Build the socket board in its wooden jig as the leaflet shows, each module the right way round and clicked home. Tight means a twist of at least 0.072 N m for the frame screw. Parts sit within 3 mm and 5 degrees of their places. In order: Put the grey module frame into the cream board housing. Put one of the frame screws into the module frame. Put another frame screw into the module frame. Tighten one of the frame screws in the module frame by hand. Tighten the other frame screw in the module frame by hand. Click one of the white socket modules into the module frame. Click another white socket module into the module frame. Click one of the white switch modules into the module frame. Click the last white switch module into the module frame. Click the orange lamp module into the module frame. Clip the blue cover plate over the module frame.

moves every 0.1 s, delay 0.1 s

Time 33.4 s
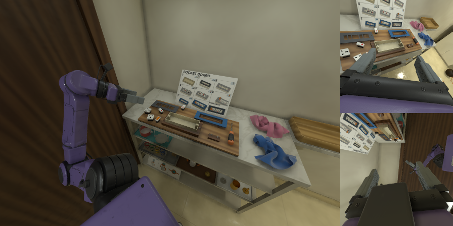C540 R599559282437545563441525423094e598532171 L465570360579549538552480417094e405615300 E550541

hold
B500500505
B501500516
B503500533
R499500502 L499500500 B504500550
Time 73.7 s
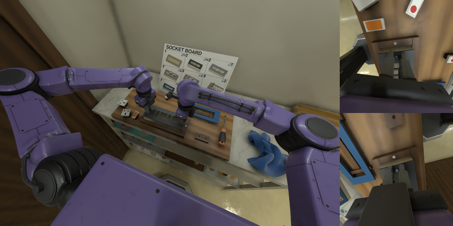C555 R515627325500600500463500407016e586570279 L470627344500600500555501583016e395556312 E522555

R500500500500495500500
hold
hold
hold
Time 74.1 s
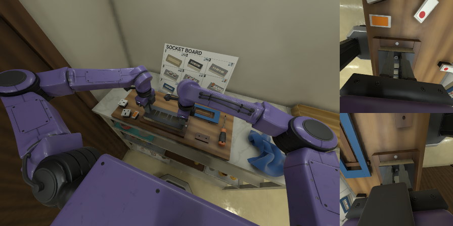C555 R516627325500600500470500404016e586571279 L470627344500600500548500588016e394557312 E522555

hold
R500500500500522500484 L500500500500522500484
R500500500500543500500 L500500500500543500500
R500500500500562500500e499477499 L500500500500562500500
R500500500500569500500 L500500500500570500500
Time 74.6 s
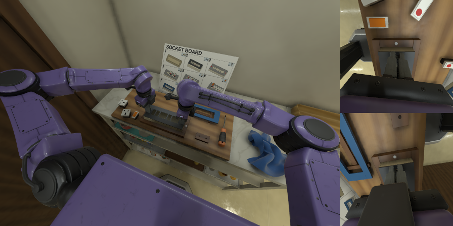C555 R516627325500600500456500410008e586569279 L470627344500600500561500579008e394556312 E522555

R500500500500572500500 L500500500500572500500
R500500500500573500500e494474499 L500500500500573500500
R500500500500573500500 L500500500500573500500
R500500500500573500500e493476498 L500500500500573500500
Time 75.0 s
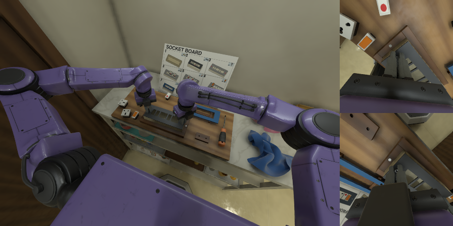C555 R516627325500600500404500472008e584559279 L470627344500600500600500508008e395554312 E522555

R500500500500573500500 L501500500500573500500
R500500500500573500500 L501500500500573500500
R500500500500573500500e489473496 L501500500500573500500
R500500500500573500500 L501500499499574499500
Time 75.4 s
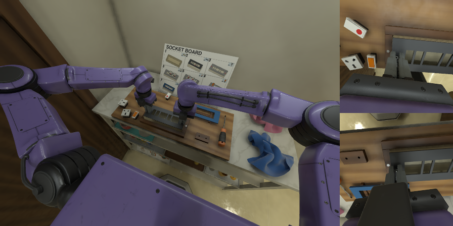C555 R516627325500600500407500537008e582553278 L470627344499600500583501445008e395553312 E522555

R500499500500573500500 L501500499499574499500
R500499500500573500500e485474494 L501500499499574500500
R500499500500574501500 L501500499499573500500
R500499500500574501500 L501500499500573500500
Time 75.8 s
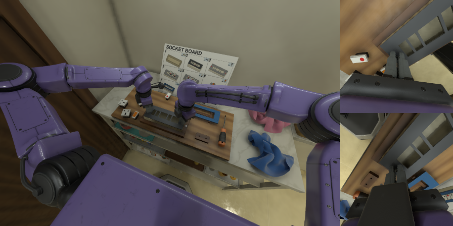C555 R516627325500600500468500595008e577542276 L470627344499600500511500401008e396551311 E522555

R500499501500573501500 L501500500499573500500
R499499501500573500500e477475492 L501500500499573499500
R499499501500573500500 L501499500499573499500
R499499501500573500500 L501499499499573499500
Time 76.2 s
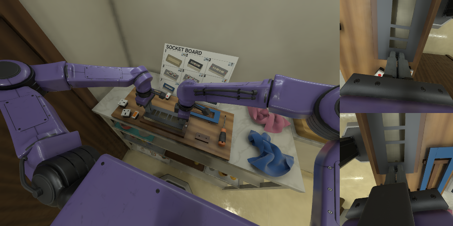C555 R516627325500600500534500594008e572536274 L470627344499600500447500415008e397550311 E522555

R500499500500573500500e473478490 L500499499500574500500
R500499500500573500500 L501499499500574500500
R500499500500573500500 L501499499500574500500
R500499500500570500500e472484489 L501500500500570500500
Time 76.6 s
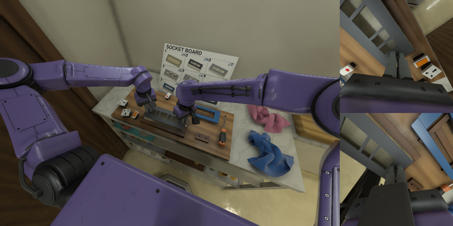C555 R516627325500600500594500535008e562528271 L470627344500600500401500485008e397548311 E522555

R500499501500552500500 L500500500500552500500
R500499501501527500510 L500500500500527500510
R500499500501490500508 L500499500500490500508
R500500499500458500500 L500499500500458500500
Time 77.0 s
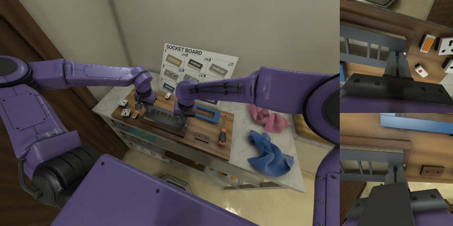C555 R516627325500600500599500484016e557525269 L470627344500600500407500536018e398547311 E522555

R500500499500436500500 L500500500500436500500
R501501500500425500500e533520513 L500500500500425500500
R500500501500422500500 L501500500500422500500e496508501
R500500500500421500500 L501500500500421500500
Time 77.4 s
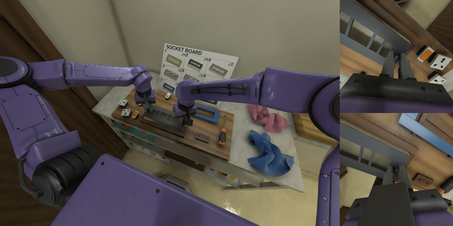C555 R515627325500600500594500534016e563528271 L470627344500600500401500486016e397548311 E522555

R500500500500421500500 L500500499500420500500
R501500500501420500500e527528510 L500500500500420500500
R501500500501420500500 L500500499500420500500
R501500500501420500500 L500500500500420500500
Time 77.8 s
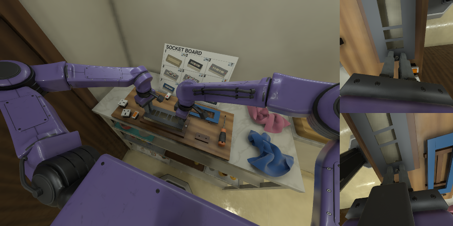C555 R515627325500600500538500593016e572536274 L470627344500600500444500417016e396550311 E522555

R500500500501421500500e520530508 L500500500500420500500
R500500500500421500500 L500500500500420500500
R500500500500421499500e517531506 L500500500501420500500
R500500500500420499500 L500500499500420501500
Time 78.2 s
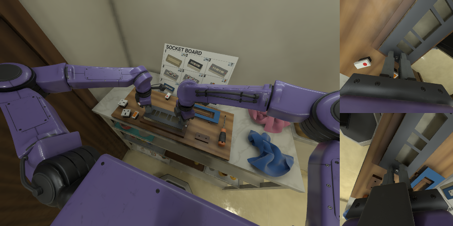C555 R515627325499600500456500590016e579545277 L470627344500600500524500403016e396552311 E522555

R500500500501420500500e513532505 L500500500500420501500
R500500500500420500500 L500499500500420500500
R500500500500420500500e511532503 L500500500500420500500
R501500501500421500500 L500500500500420500500
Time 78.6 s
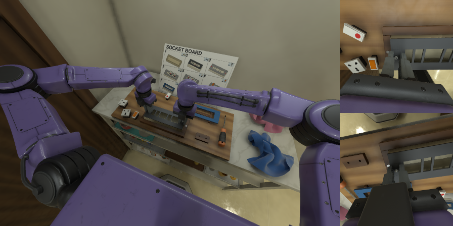C555 R515627325500600500404500528016e583554278 L470627344500600500588500453016e395553311 E522555

R500500500501421500500 L500500500500420501500
R500501500501421500500e505529502 L500500500500420501500
R500500500501420500500 L500500500500421501500
R500500500500424500500e503529501 L500500500501424500500
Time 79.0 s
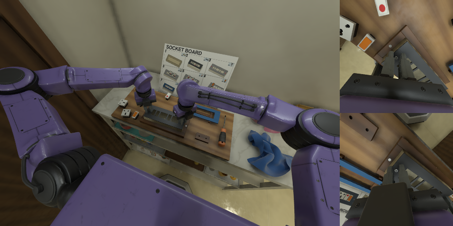C555 R516627325500600500415500447016e585563279 L470627344500600499594500534016e395555311 E522555

R500500500500443500500 L500500499500444500500
L500500499500466500500
hold
hold
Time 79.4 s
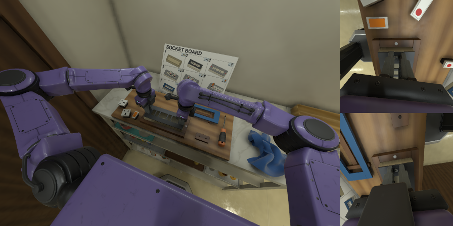C555 R515627325500600500468500405016e586570279 L470627344500600500551500586016e395556311 E522555

hold
hold
hold
R500500500500523500484 L500500500500523500484
R500500500500546500500e500484499 L500500500500547500500
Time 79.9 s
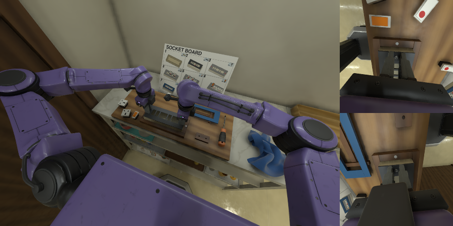C555 R515627325500600500470500405016e586570279 L470627344500600500549500587016e395556312 E522555

R500500500500567500500 L500500500500567500500
R500499500500575500500e497475499 L500500500500576500500
R500499500500578500500 L500500500500578500500
R500499500500579500500e495473498 L500500500500580500500
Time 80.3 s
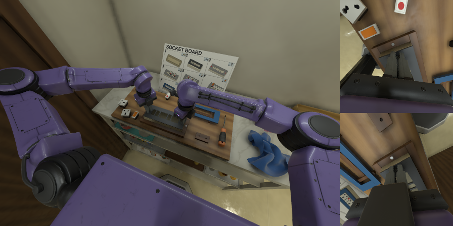C555 R515627325500600500425500434008e585564279 L470627344500600500587500549008e395555312 E522555

R500499500500580500500 L501500500500580500500
R500499500500580500500 L501500500500580500500
R500499500500580500500e490470496 L501500500500580500500
R500499500500580500500 L500500500499580499500
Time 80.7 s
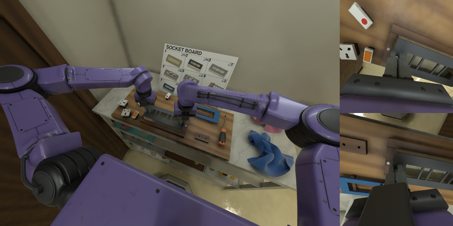C555 R516627325500600500401500512008e583556279 L470627344499600500595501468008e395553311 E522555

R500499500500580501500e489473495 L500500499499580499500
R500499500500580501500 L500500499499579500500
R500499500500579501500 L500500499500579500500
R500499500500579500500e481471493 L501500499500580500500e501497500
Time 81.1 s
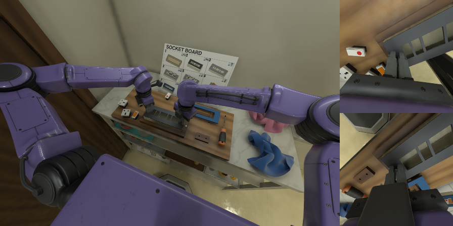C555 R516627325500600500451500587008e579544277 L470627344500600500530500405008e396551311 E522555

R500499501500579500500 L501500500500580500500
R500499501500580500500 L501500500499580500500
R499499501500580500500e475473491 L501500500499580500500
R499499501500580500500 L501500500499580500500
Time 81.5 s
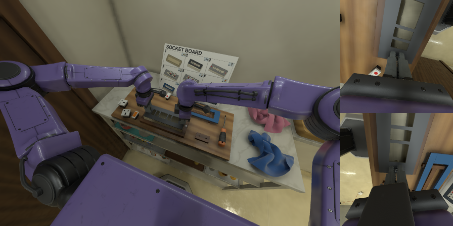C555 R516627325500600500521500598008e574538275 L470627344499600500458500409008e396550311 E522555

R499499500500580501500 L501500500499580500500
R499499500500580501500e471477489 L500500499500580499500
R499499500500580501500 L500500499500580499500
R499499500500576500500 L500500499500576499500
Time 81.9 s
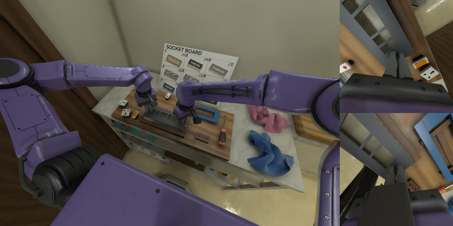C555 R516627325500600500587500549008e565530272 L470627344499600500405499470008e397548311 E522555

R500499501500556500500 L501500499500556500500
R500499501500530500510 L501500500500530500510
R500499501500493500508e505502502 L501500500500493500508
R500500500500462500500 L501500500500463500500
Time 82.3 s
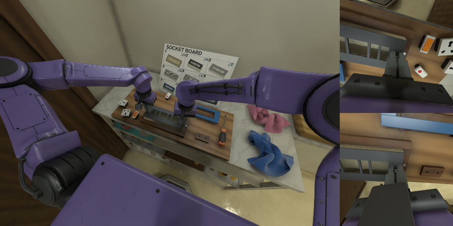C555 R516627325500600500599500485013e557525269 L470627344500600500406500535016e397547311 E522555

R501500499500441500500 L500500500500442500500
R501500500501431500500e530519511 L500500500500432500500
R501500500501428500500 L500500500500428500500
R500500500501427500500 L500499500500427500500
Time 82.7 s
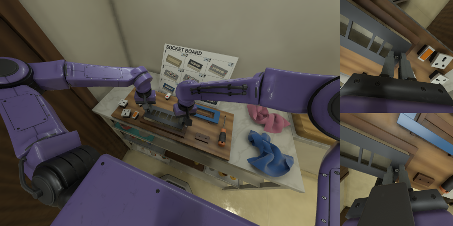C555 R515627325499600500592500540016e565530272 L470627344500600500402500481016e397548311 E522555

R500500500500427499500e527524510 L500499500500427500500
R500500500500427499500 L500500500500427500500
R500500500500428500500 L500500500500427500500e498508501
R500500500500428500500 L500500500500426500500
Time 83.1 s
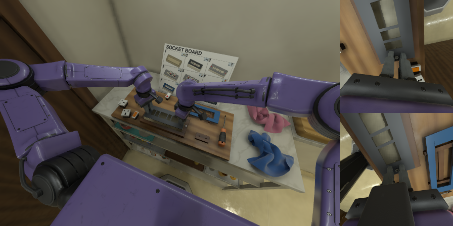C555 R515627325500600500547500588016e571536274 L470627344500600500435500424016e396549311 E522555

R501500500501428500500 L500500500500426500500
R501500500501427500500e520528506 L500500500500427500500
R500500500501427500500 L500500500500427500500
R500500500500427500500 L500500500500427500500
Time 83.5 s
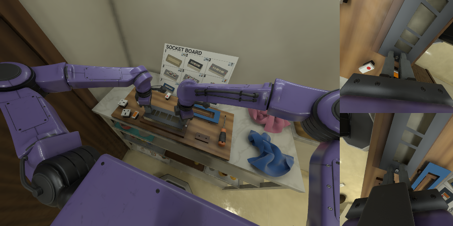C555 R516627325500600500464500593016e579545277 L470627344500600500516500401016e396552311 E522555

R500500500500427500500e513528505 L500500500500427500500
R500500500500427500500 L500500499500427501500
R500501500501427500500e511529504 L500499500500427501500
R501500500501427500500 L500499500500427501500
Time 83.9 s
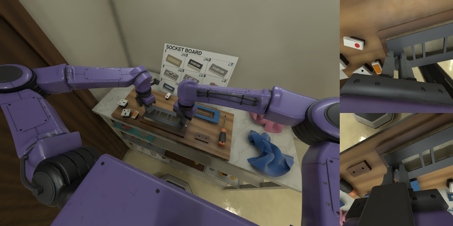C555 R515627325499600500414500550016e582552278 L470627344500600500574500432016e395553311 E522555

R501500500501427500500e508529503 L500500500500427500500
R500500500500427500500 L500500500501427500500
R500500500500427500500e505528502 L500500499501426500500
R500500500500431500500 L500500499500430501500
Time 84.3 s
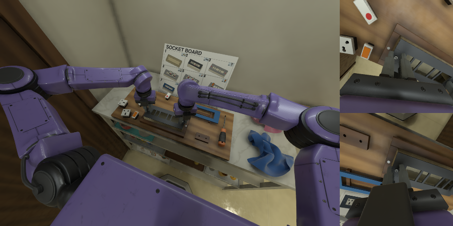C555 R515627325499600500403500476016e585560279 L470627344500600500600500502016e395554311 E522555

R501500500501448500500 L501500500500448500500
L501500500500469500500
hold
hold
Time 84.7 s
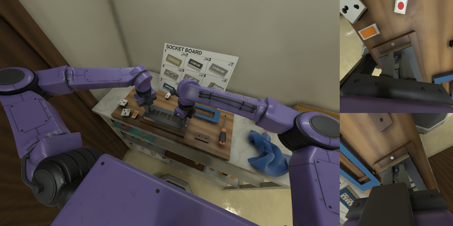C555 R516627325499600500434500425016e586566279 L470627344500600500580500560016e395555311 E522555

R499500500
hold
hold
L499500499
R500500500500504500484 L499500499500504500484
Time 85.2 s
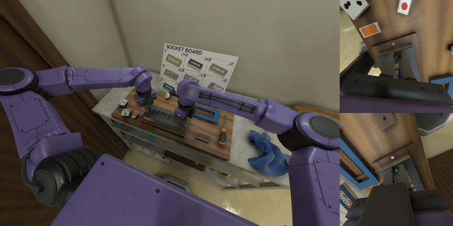C555 R516627325499600501437500422016e586566279 L470627344500600500578500563016e395555311 E522555

R500500500500523500500e499494500 L499500499500523500500
R500500500500546500500 L500500499500546500500
R500500500499565500500e496478499 L500500500500565500500
R500500500499575500500 L500500500500575500500
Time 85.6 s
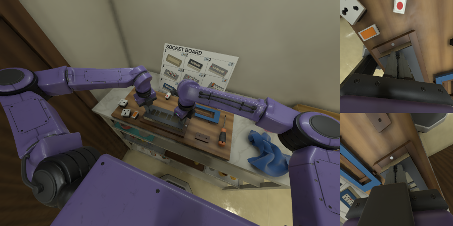C555 R515627325499600501425500434007e586565279 L470627344500600500587500549008e394555311 E522555

R500500500499578500500e493473498 L500500500500578500500
R500500500500579500500 L500500500500580500500
R500500500500580500500e491473497 L500500500500580500500
R500500500500580500500 L500500500500580500500
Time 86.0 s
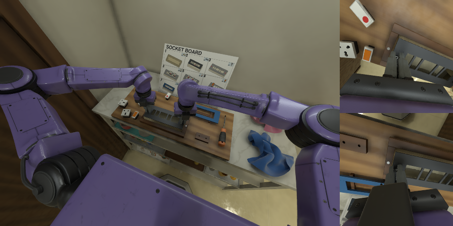C555 R516627325499600500400499508007e584556279 L470627344500600500596500472007e395553311 E522555

R500500500500580500500e488473496 L500500500500580500500
R500500500500580500500 L500500500500580500500
R500500500500580500500 L500500500500580500500
R500500500500580500500e482471494 L500500500500580500500
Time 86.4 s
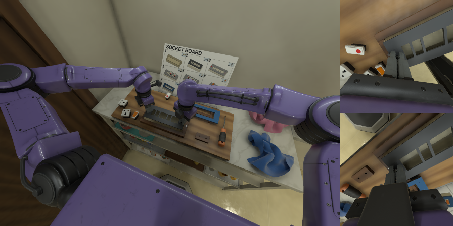C555 R516627325500600500439499579007e580548277 L470627344500600500543500410007e395552311 E522555

R500500500500580500500 L500500500500580500500e502497500
R500500500500579500500 L500500500499580500500
R500500500500579500500 L500500500499580500500
R500500500500580500500 L500500500499580500500
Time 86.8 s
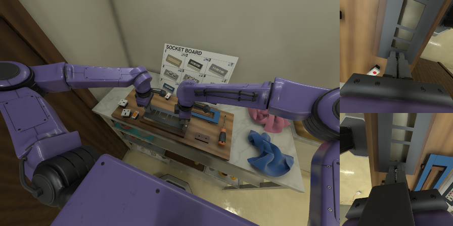C555 R516627325500600500518500598007e575539275 L470627344500600500462500408007e396550311 E522555

R500500501500580500500e472474490 L500500499500580500500
R500500501500580500500 L500500499500580500500
R501500501500580501500 L500500500500580500500
R501500501500576501500 L500500500500576500500
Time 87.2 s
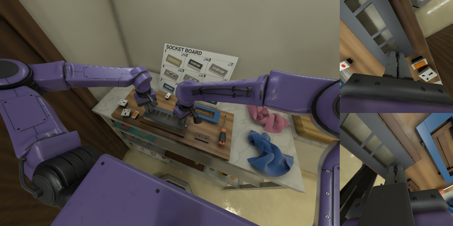C555 R515627325500600500585500553007e566531273 L470627344500600500406500466008e396549311 E522555

R501500501500557500500 L500500500500557500500
R501500501500531500510 L500500500500530500510
R501500500500492500509e506503502 L500500500500492501508
R501500500500463500500 L501499500500463501500
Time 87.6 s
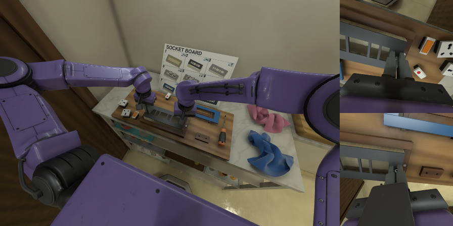C555 R516627325500600500599500488017e558526270 L470628344500600500405500532018e397547311 E522555

R500500500500459500500 L501499500500460501500
R500500500501471500500 L501499500500471500500
L500500500
hold
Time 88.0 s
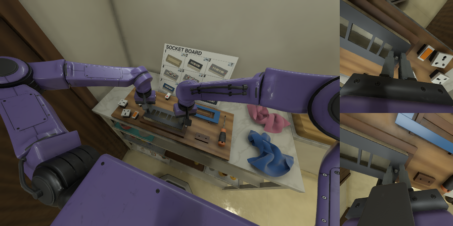C555 R515627325499600500598501522016e562528271 L470627344499600500400499499016e397547311 E522555

hold
hold
R501500500
hold
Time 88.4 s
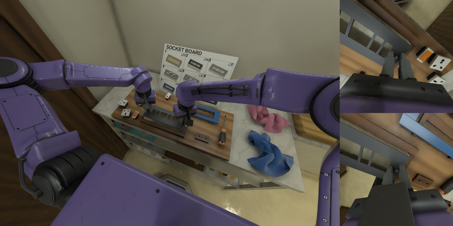C555 R515627325500600501597500526016e563528271 L470627344500600500400500495016e397548311 E522555

hold
hold
R500500500500500500484 L500500500500500500484
hold
hold
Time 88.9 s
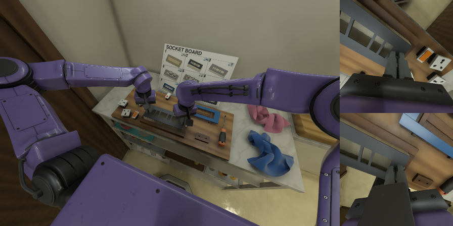C555 R515627325499600501597500526007e563528271 L470627344500600500400500495008e397548311 E522555

hold
L500500500500505500500
L500500500500514500500
L500500500500523500500
L500500500500529500500
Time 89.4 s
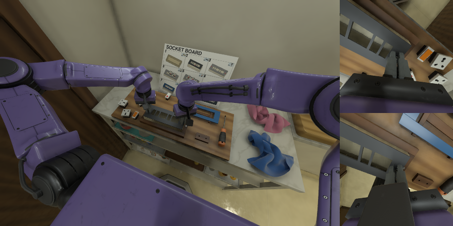C555 R515627325499600501597500526007e563528271 L470627344500600500400500501008e397548311 E522555

L500500500500494500500
R500500500
hold
hold
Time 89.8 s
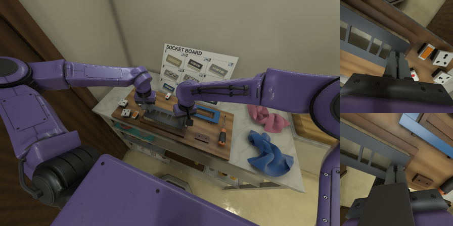C555 R515627325499600501597500526007e563528271 L470627344500600500400500502008e397547311 E522555

hold
R500500500500509500500
R500500500500519500500
R500500500500527500500
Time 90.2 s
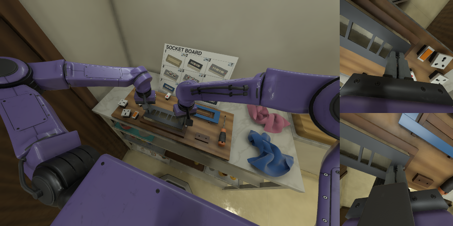C555 R515627325500600501597500523007e563528271 L470627344500600500400500500008e397548311 E522555

R500500500500530500500
R500500500500526500500
R500500500500520500500
R500500500500515500500
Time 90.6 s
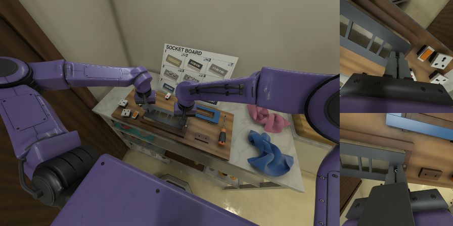C555 R515627325500600501600500492007e558526269 L470627344500600500400500500008e397548311 E522555

R500500500500512500500
R500500500500511500500
R500500500500510501500
R500500500500507501500
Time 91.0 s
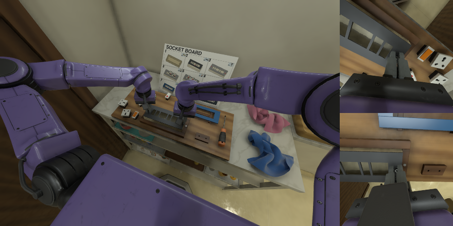C555 R515627325500600501598500481007e556525269 L470627344500600500400500500008e397548311 E522555

hold
R500500500500502500500
hold
hold
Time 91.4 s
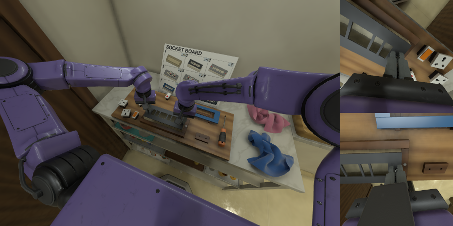C555 R515627325499600501597501476007e556525269 L470627344500600500400500500008e397548311 E522555

hold
R500500500500481500510e511505504 L500500500500481500510
R500500500500462500509 L500500500500462500509
R500500500500445500500 L500500500500445500500
R500500500500438500500e527516510 L501500500500438500500
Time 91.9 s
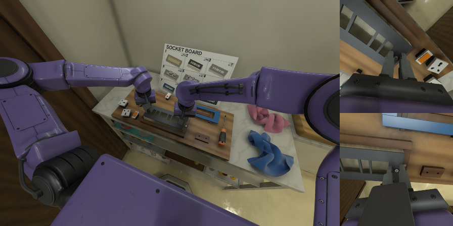C555 R515627325499600500600501504016e560527270 L470627344500600500404500471017e397548311 E522555

R501500500501436499500 L501500500500436500500
R501500500501436499500 L500500499500435500500
R500500500501436499500e526520509 L500500500500435500500
R500500500500435500500 L500500500500435500500
